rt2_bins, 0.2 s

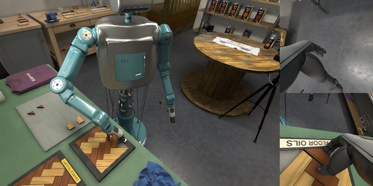R 423 -177 834, -4 -22 -97, 24 94 -23, 47, tips 15 16 125, 23 80 125, 6 78 125. L 152 391 575, -34 24 -91, -94 -1 34, 96, tips 15 12 123, 21 -106 124, 4 -106 125. Base. Camera 944 -236 1680, -70 27 -66, 30 95 7

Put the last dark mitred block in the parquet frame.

0 129 124 128 128 128 128 122 128 128 128 128 128 128 129 127 128 128 128 128 128 128 128 0 128 128 128 128 128 128 128 128 128 128 128 128
